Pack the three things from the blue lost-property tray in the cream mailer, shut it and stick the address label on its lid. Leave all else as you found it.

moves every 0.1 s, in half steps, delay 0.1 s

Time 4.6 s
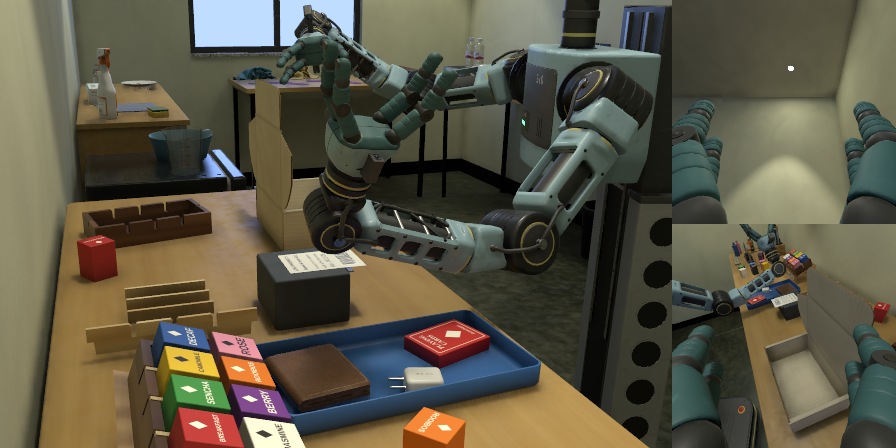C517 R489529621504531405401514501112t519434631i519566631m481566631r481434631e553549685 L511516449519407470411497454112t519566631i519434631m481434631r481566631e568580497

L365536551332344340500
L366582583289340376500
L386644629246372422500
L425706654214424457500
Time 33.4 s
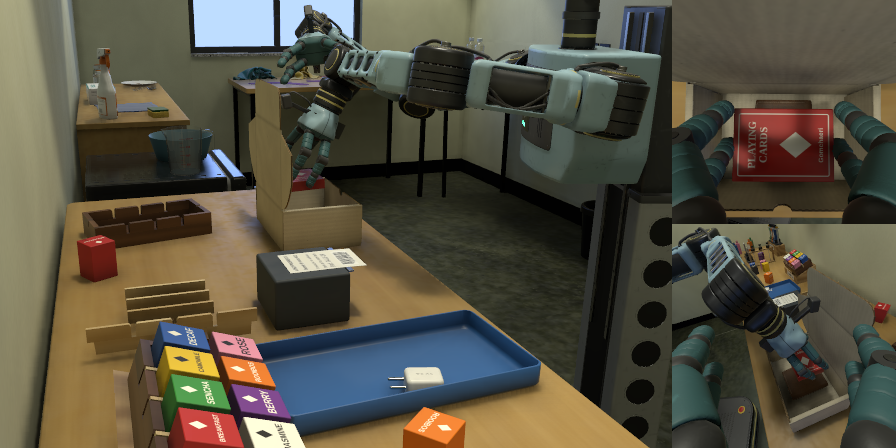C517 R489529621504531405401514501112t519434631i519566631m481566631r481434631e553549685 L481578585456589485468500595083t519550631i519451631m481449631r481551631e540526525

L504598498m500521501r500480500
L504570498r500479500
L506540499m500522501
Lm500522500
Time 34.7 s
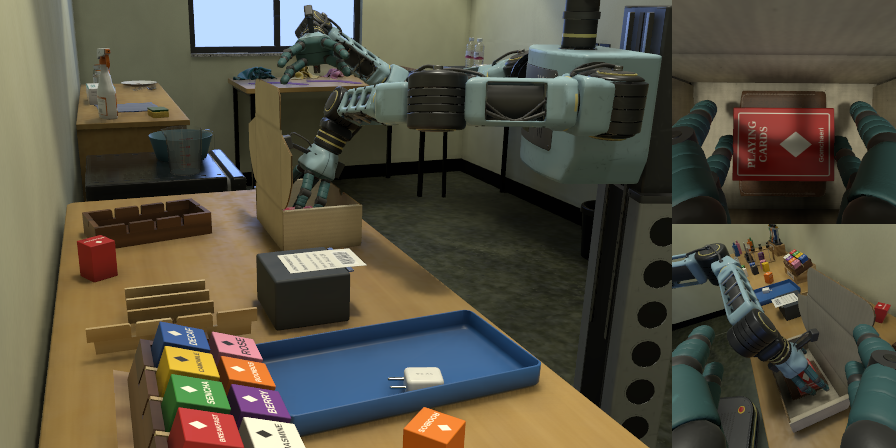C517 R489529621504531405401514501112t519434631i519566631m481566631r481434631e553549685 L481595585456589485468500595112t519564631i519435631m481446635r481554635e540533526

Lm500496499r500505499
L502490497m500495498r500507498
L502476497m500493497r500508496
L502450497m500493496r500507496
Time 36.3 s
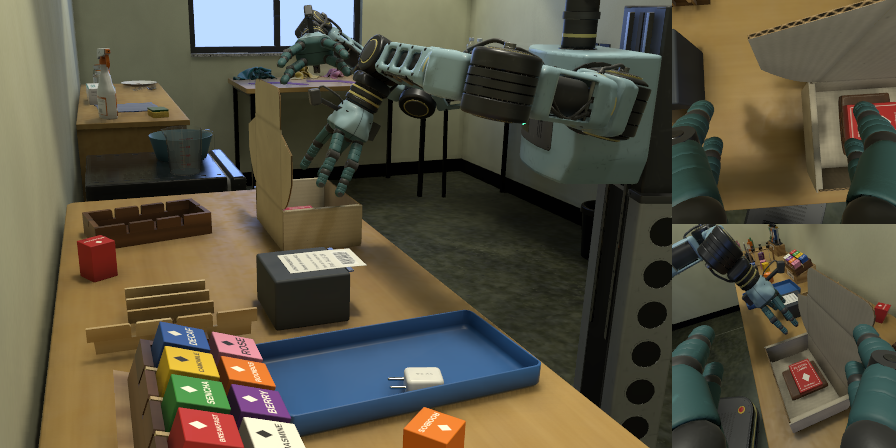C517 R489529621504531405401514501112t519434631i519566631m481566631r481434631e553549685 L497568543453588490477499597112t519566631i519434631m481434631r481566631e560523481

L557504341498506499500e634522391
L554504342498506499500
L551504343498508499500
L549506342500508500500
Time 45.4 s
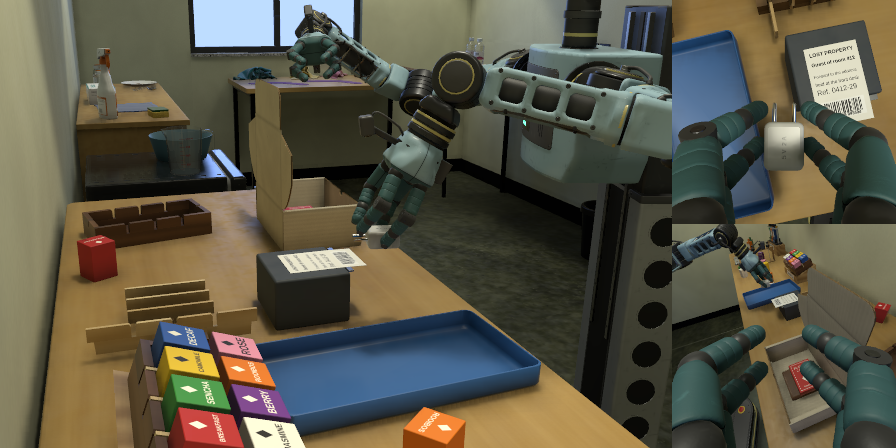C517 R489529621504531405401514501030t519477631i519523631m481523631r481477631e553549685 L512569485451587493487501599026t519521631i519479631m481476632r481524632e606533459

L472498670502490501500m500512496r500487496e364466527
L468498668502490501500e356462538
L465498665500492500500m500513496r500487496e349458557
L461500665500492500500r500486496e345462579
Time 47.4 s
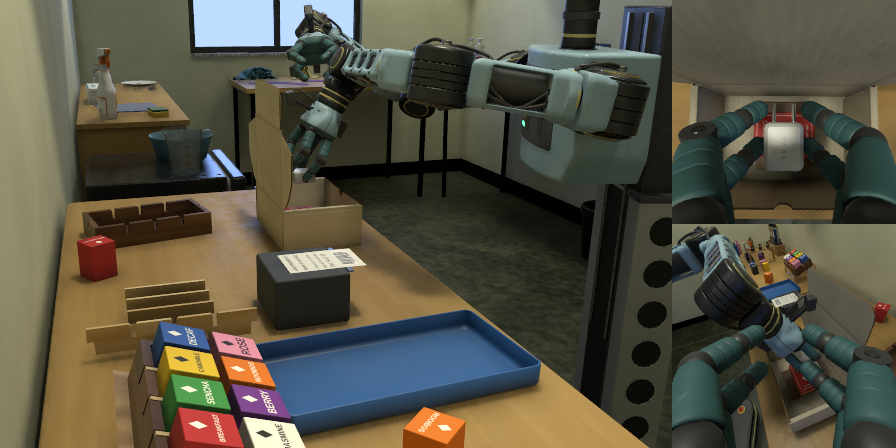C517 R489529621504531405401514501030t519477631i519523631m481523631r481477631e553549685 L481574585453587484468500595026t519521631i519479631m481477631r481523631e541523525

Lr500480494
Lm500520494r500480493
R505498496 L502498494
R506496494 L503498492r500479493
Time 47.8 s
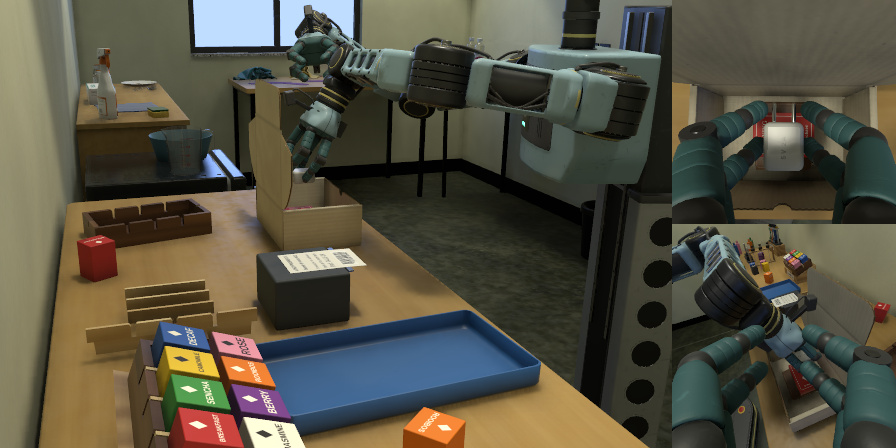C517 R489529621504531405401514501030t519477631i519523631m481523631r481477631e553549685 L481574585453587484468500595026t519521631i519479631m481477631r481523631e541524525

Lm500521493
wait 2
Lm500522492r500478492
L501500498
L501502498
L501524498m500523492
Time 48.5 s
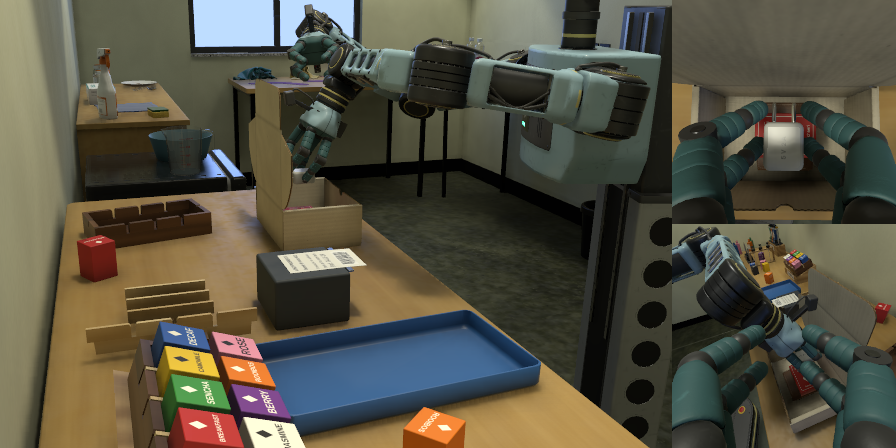C517 R489528621504531405401514501030t519477631i519523631m481523631r481477631e553549685 L481574585453587484468500595026t519521631i519479631m481477632r481523631e541523524

L501548498r500477492
L503570499
L503578499m500524491r500477491
L504566498r500476491
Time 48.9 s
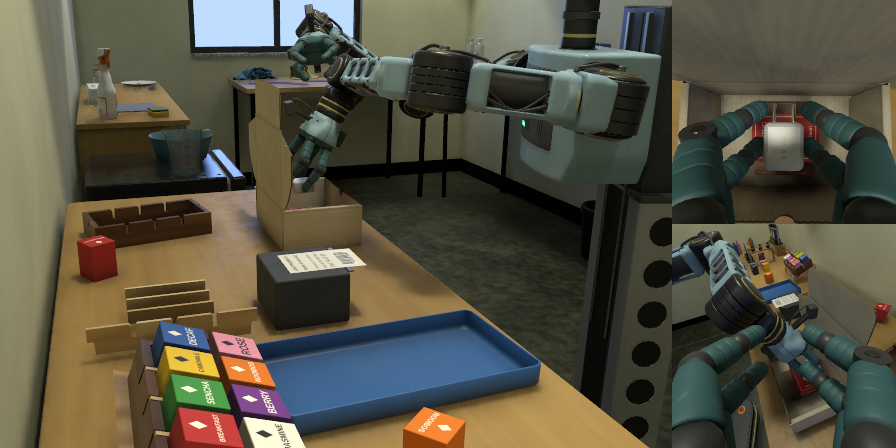C517 R489528621504531405401514501030t519477631i519523631m481523631r481477631e553549685 L481580585453587484468500595026t519521631i519479631m481477632r481523631e541526525

L504546498
L504526498
Lm500525491
Lm500525490r500475490
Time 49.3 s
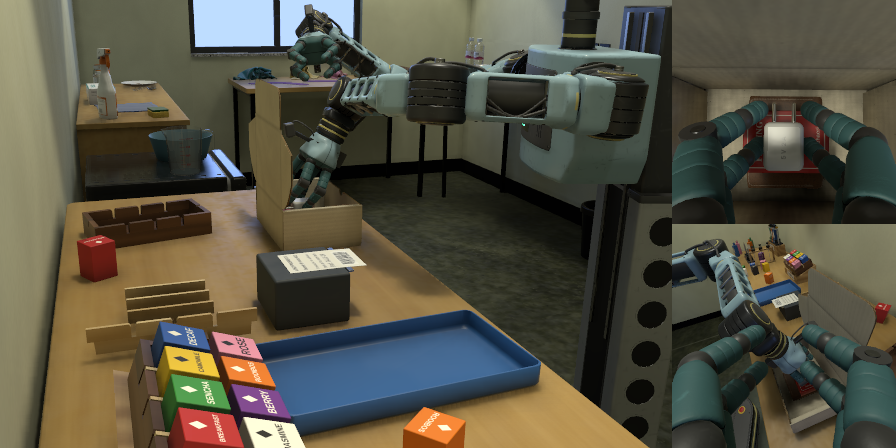C517 R489528621504531405401514501030t519477631i519523631m481523631r481477631e553549685 L481589585453587484468500595026t519521631i519479631m481477632r481523631e540530525

hold
Lm500526490
hold
Lr500474490
Lt500505500i500495500m500522491r500479491
Lt500511500i500489500m500515493r500485493
Lm500513493r500487493
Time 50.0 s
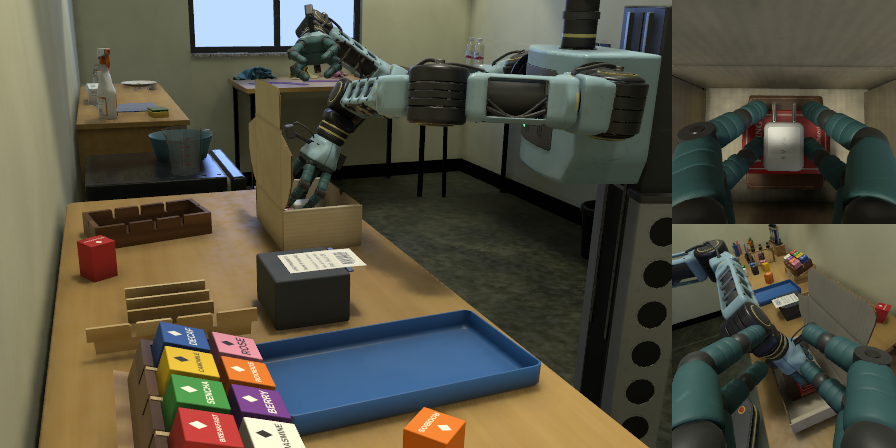C517 R489528621504531405401514501030t519477631i519523631m481523631r481477631e553549685 L481589585453587484468500595031t519524631i519477631m481477631r481523631e540531525

Lm500512494r500488494
Lm500510496r500490496
Lm500509497r500491497
Lm500507498r500493498
Lm500506498r500494498
L501496498m500504499r500496499
L501488498m500503499r500497499
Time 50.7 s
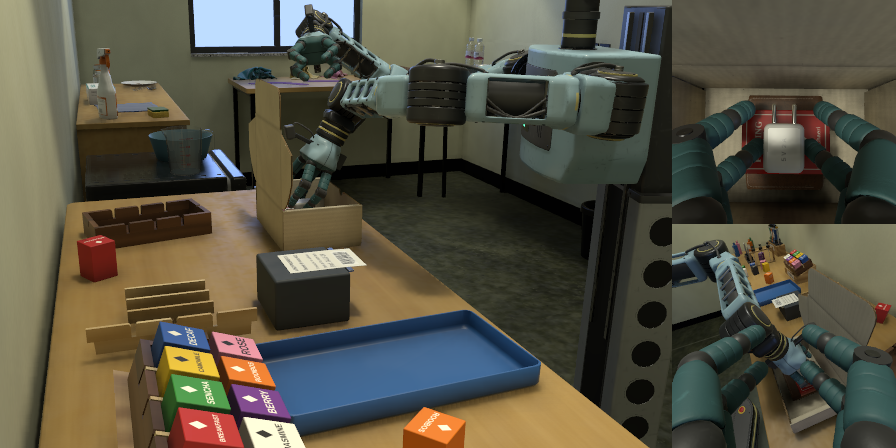C517 R489528621504531405401514501030t519477631i519523631m481523631r481477631e553549685 L481590585453587484468500595048t519532631i519468631m481476629r481524629e540531525

L503472499m500501500r500498500
L510438499m500500501r500500501
L518406495m500499501r500501501
L535400468m500498501r500502501
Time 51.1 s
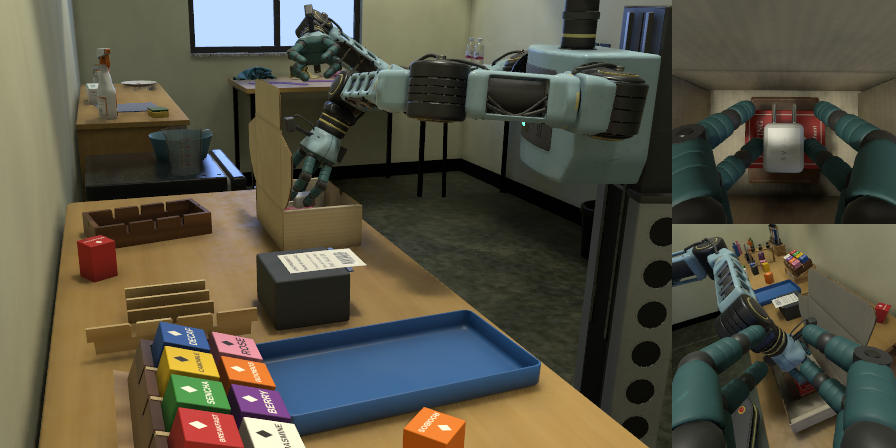C517 R489528621504531405401514501030t519477631i519523631m481523631r481477631e553549685 L482584585453587484469500595048t519532631i519468631m481475630r481525630e540529525

L548414436m500497500r500504501
L559440405m500495501r500505501
L565458385m500495501r500505501
L567470377r500504500
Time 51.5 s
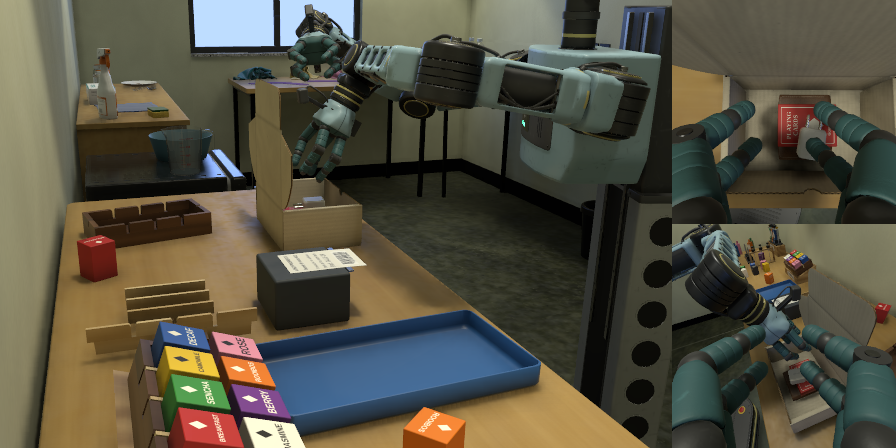C517 R490528621504531405401514501030t519477631i519523631m481523631r481477631e553549685 L489571575452586485469500595048t519532631i519468631m481471631r481529631e542522515

L568474375
L568476375
L566478379m500499500
L550484408
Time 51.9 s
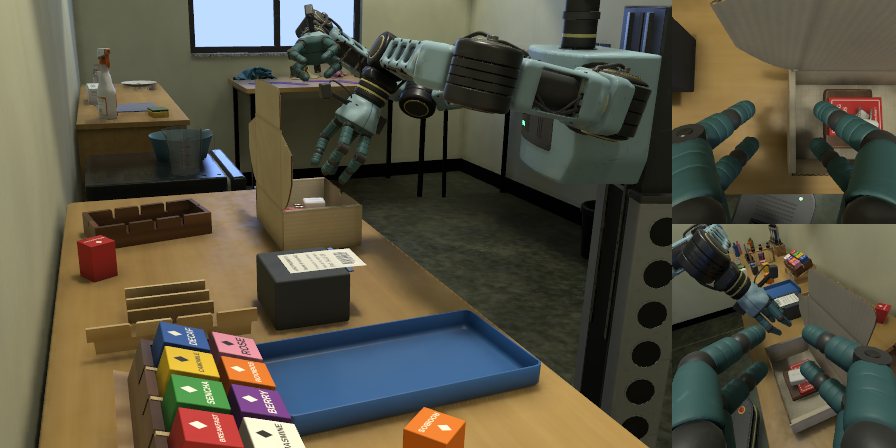C517 R489528621504531405401514501030t519477631i519523631m481523631r481477631e553549685 L499566556452586485469499595048t519532631i519468631m481469631r481532631e550520494

L530490446
hold
hold
hold
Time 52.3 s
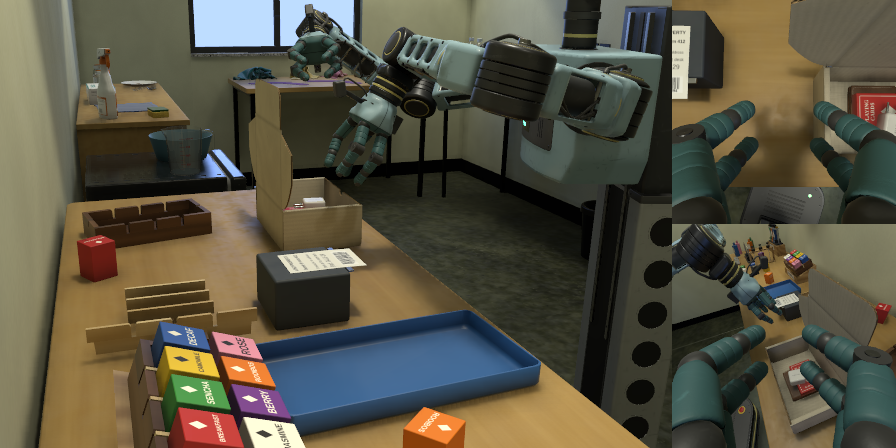C517 R489528621504531405401514501030t519477631i519523631m481523631r481477631e553549685 L504565547453587485469500595048t519532631i519468631m481468631r481532631e558521484

L503500499
hold
hold
L502500501
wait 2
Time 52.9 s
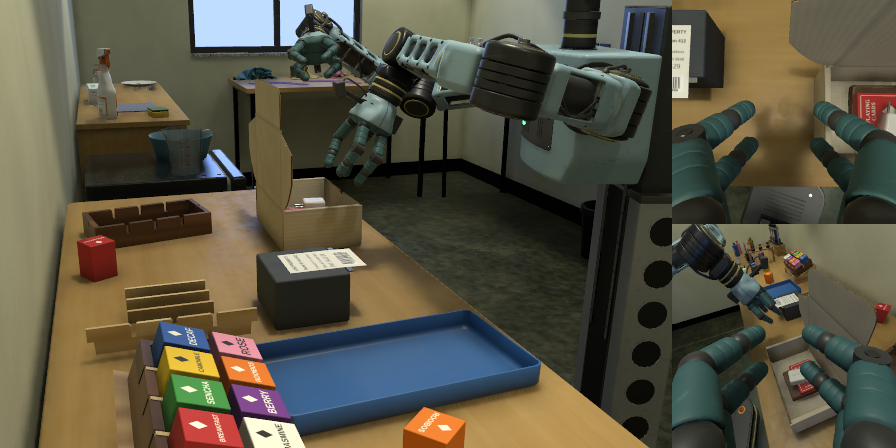C517 R489528621504531405401514501030t519477631i519523631m481523631r481477631e553549685 L504565547453587484468500595048t519532631i519468631m481468631r481532631e558521484

L503500499
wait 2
B500497503
B501488513
B504474527
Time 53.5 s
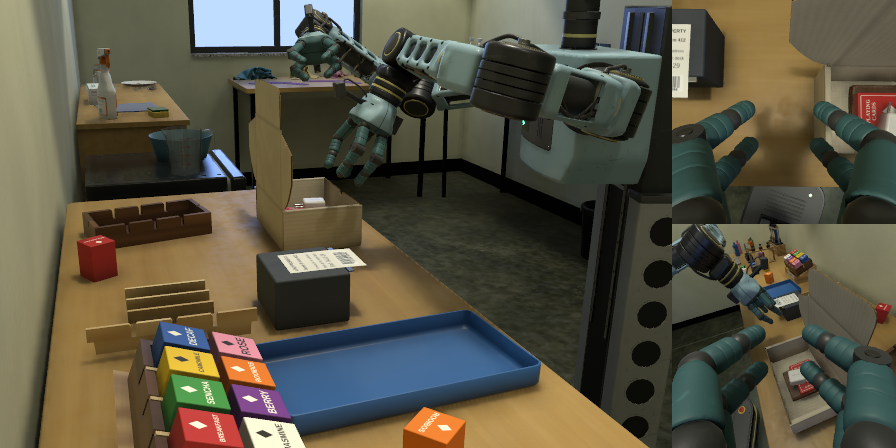C517 R489528620504531405401514500030t519477631i519523631m481523631r481477631e553549685 L505565546453587484468500595048t519532631i519468631m481468631r481532631e558521484

B506459542
R500502512 B508449552
B509443559
B510441560
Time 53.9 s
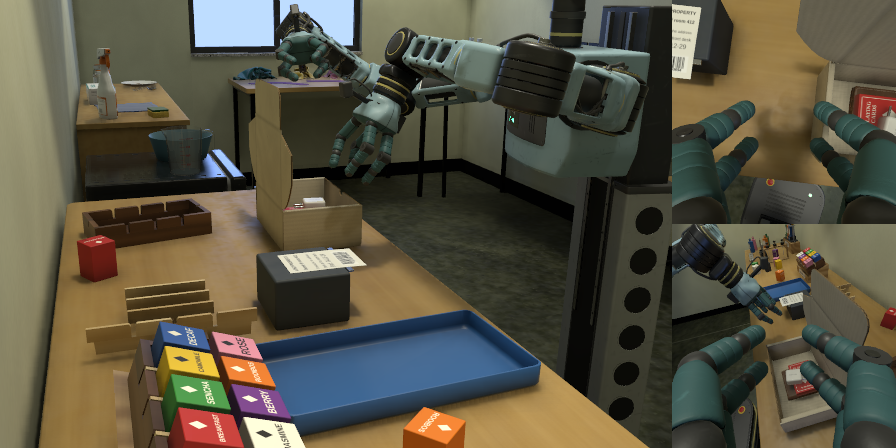C517 R483528621516531406402514488030t519477631i519523631m481523631r481477631e540549692 L507565549455587478456500590048t519532631i519468631m481468631r481532631e567521492

B509444558
B507452550
B505464538
B503477524
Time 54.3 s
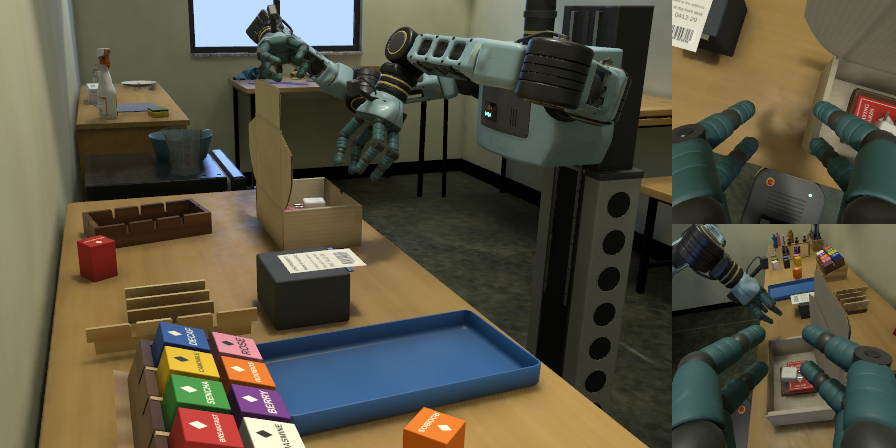C517 R474529620532531410405514471030t519477631i519523631m481523631r481477631e516549700 L510565554460587471442500581048t519532631i519468631m481468631r481532631e580521509

hold
hold
hold
hold
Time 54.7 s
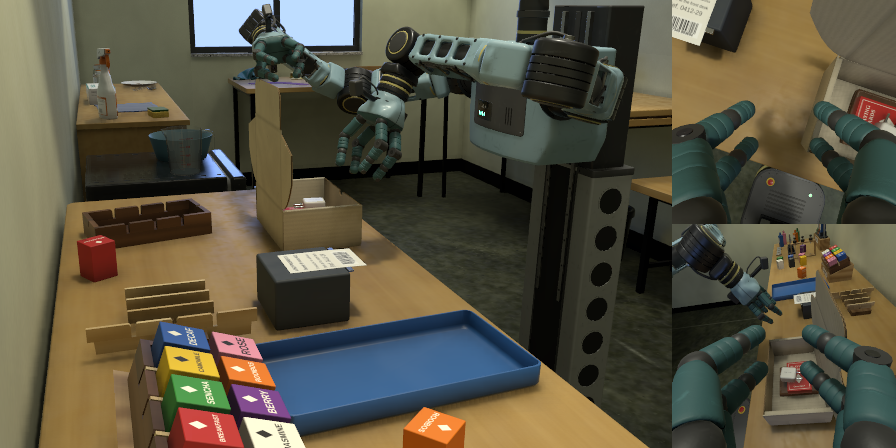C517 R474528618533531411406514470030t519477631i519523631m481523631r481477631e514549700 L511565553460587471440500580048t519532631i519468631m481468631r481532631e582521510

hold
hold
hold
hold
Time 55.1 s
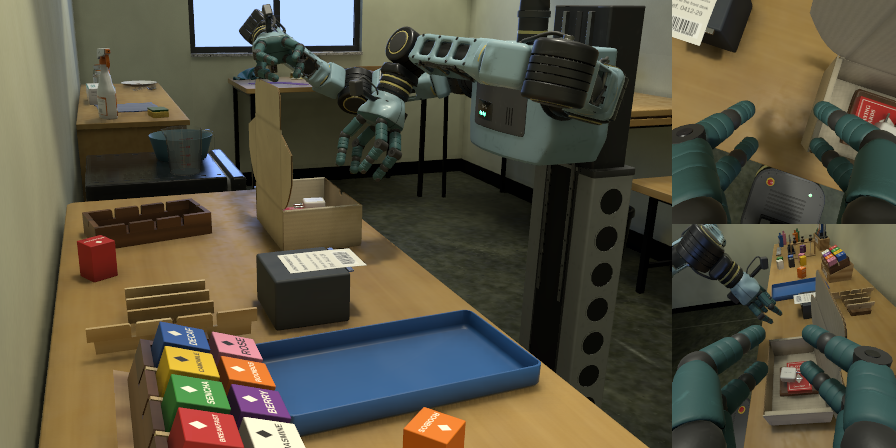C517 R474529619533531411406514470030t519477631i519523631m481523631r481477631e514549700 L511565554460587470440500580048t519532631i519468631m481468631r481532631e581521510

R489530510526498515500 L491488492519482493500t500498500i500503500m500503500r500498500
R474564522550494530500 L479476484538464489500t500495500i500505500m500505500r500495500
R454590527571492541500 L468466479554448482500i500505500m500505500
R437596524577492543500 L466464476560444481500t500495500i500505500m500506500r500495500
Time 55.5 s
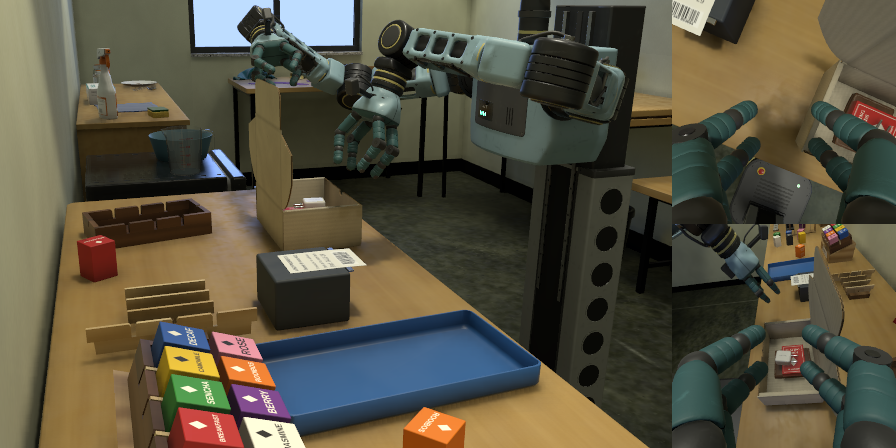C517 R470537622530552420405508470030t519477631i519523631m481523631r481477631e513545698 L508562552469593479429492570040t519528631i519472631m481472631r481529631e581521511

R416582508569494537500 L466462476560442481500t500495500i500505500m500505500r500495500
R406562494554496530500 L467462474560442481500t500498500i500501500m500501500r500498500
R428536490535498520500 L467464474560442481500t500496499i500506498m500506498r500494498
L466466476561442482500t500499500i500502500m500501500r500497500
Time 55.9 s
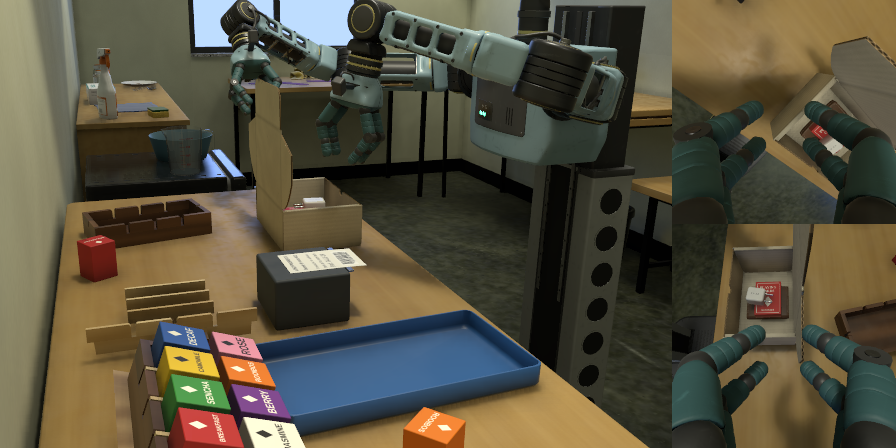C517 R457549623522577440405502468030t519477631i519523631m481523631r481477631e510536689 L504557549481598500411483543033t519525631i519475631m481475631r481526631e579522512

L464466475561442482500t500496499i500506499m500507498r500494499
L461468475559442483500t500493498i500511497m500512497r500489497
L452472474560442481500t500500501i500499501m500499501r500501501
L441478469559442483500t500503501
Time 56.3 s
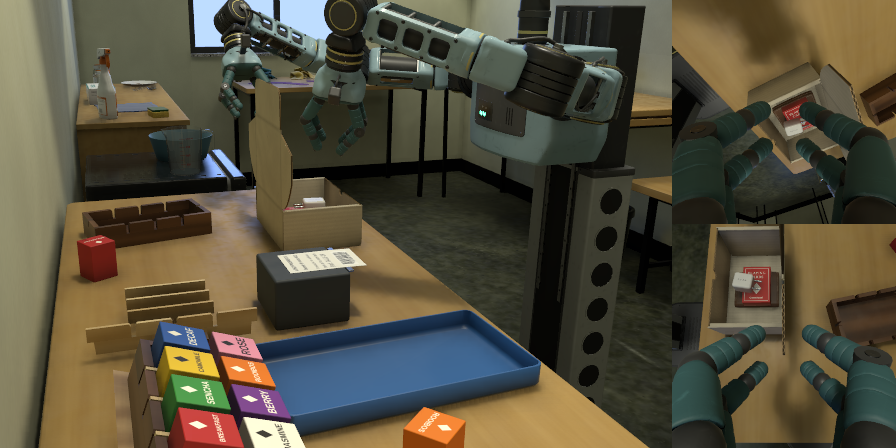C517 R454550622519581445405500468030t519477631i519523631m481523631r481477631e510532683 L497552545487595529401484506019t519519630i519483629m481484629r481517629e577523513

L426488464557446482500m500493502r500506502
L417496463550450485500
L436502473534466491500i500498500
R503500502
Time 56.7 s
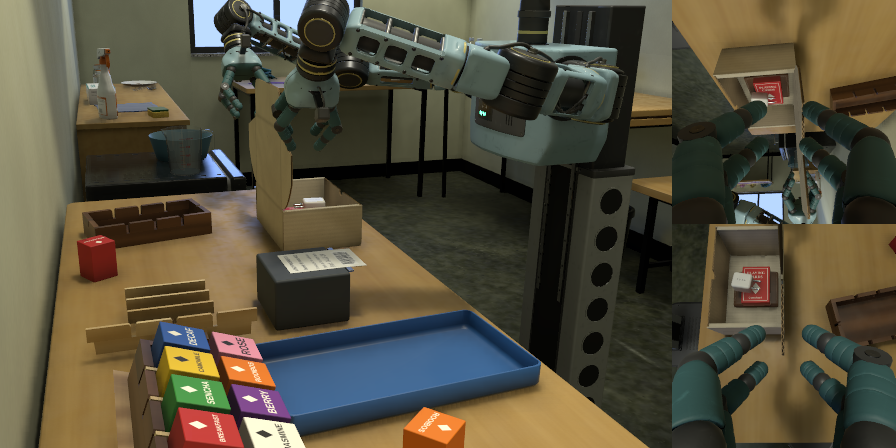C517 R454550622519581445405500468030t519477631i519523631m481523631r481477631e510532683 L484550539483582555404500471029t519523631i519478631m481478631r481523631e567525521

L491502496504492500500
hold
hold
hold
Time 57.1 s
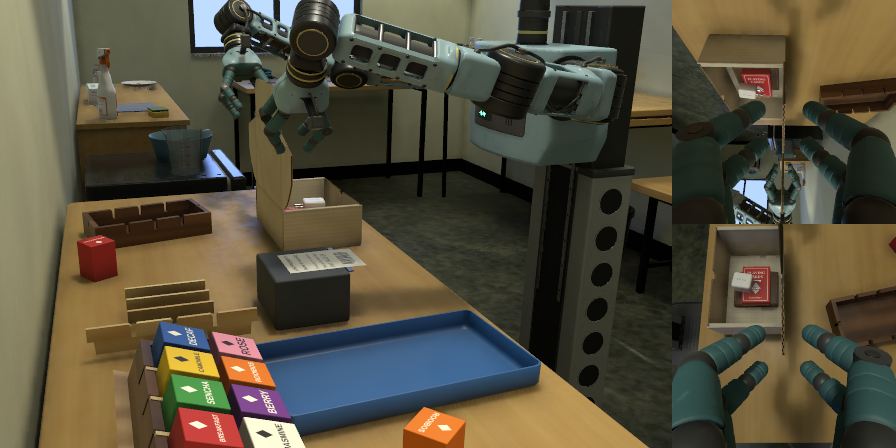C517 R454550622519581445405500468030t519477631i519523631m481523631r481477631e510532683 L482550539481581556405500468030t519523631i519477631m481478631r481523631e566525522

hold
L503498502
R503500502 L502498504
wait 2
L503498502
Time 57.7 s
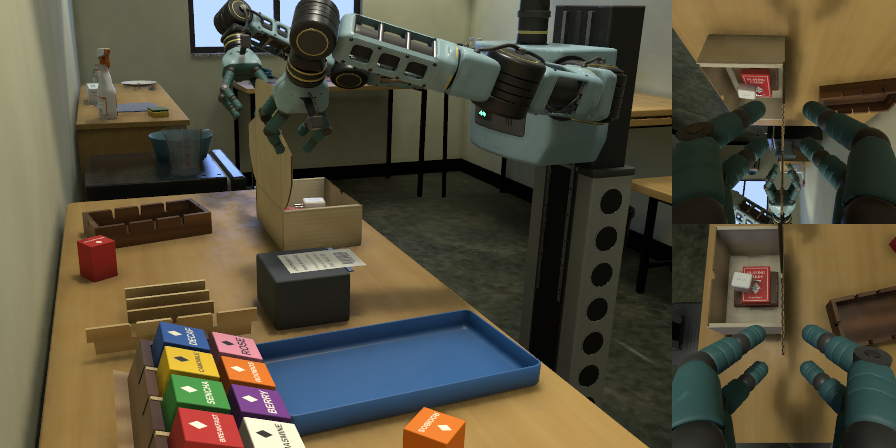C517 R454550622519581445405500468030t519477631i519523631m481523631r481477631e510532683 L482550539481581556405500468030t519523631i519477631m481478631r481523631e566525522

R503498502
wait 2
R509516489t500505500i500495500m500495500r500505500 L500516514t500495500i500506500m500506500r500495500
R512534477 L497534524
R516548468t500505500i500495500m500495500r500505500 L493548533t500495500m500506500r500495500
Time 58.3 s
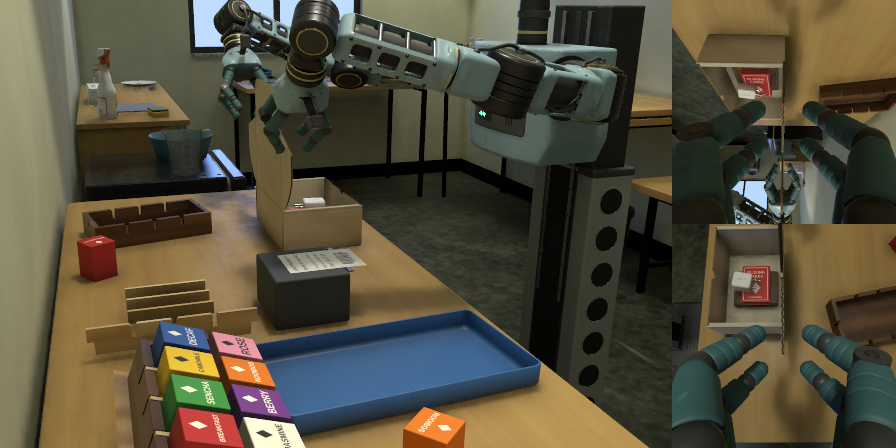C517 R454550622519581445405500468028t519478631i519522631m481522631r481478631e510532683 L482550539481581556405500468028t519522631i519478631m481478631r481522631e566525522

R514550466t500505500i500495500m500495500r500505500 L492550535t500495500i500506500m500506500r500495500
R514542471t500505500i500495500m500495500r500505500 L494542532t500495500i500506500m500506500r500495500
R511532479t500505500i500495500m500495500r500505500 L497532524t500495500i500506500m500506500r500495500
R508518488t500505500i500495500m500495500r500505500 L500518514t500495500i500506500m500506500r500495500
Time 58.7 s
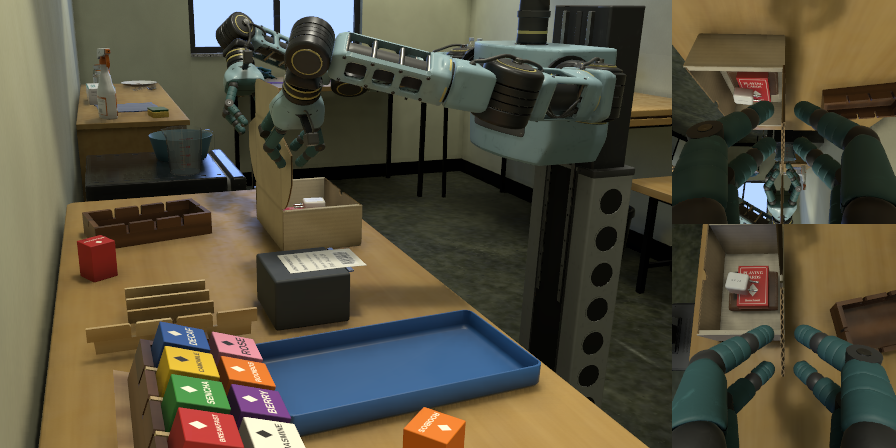C517 R456558617519581445405501468014t519485631i519516631m481516631r481484631e510537683 L480558545482581556405500468014t519515631i519485631m481486631r481516631e566529522

Rt500505500i500495500m500495500r500505500 Lt500495500i500506500m500506500r500495500
Rt500505500i500495500m500495500r500505500 Lt500495500i500506500m500506500r500495500
R504500500t500505500i500495500m500495500r500505500 Lt500495500i500506500m500505500r500495500
R508498503500508500500t500505500i500495500m500495500r500505500 L505498503500492500500t500501500m500501500r500495500
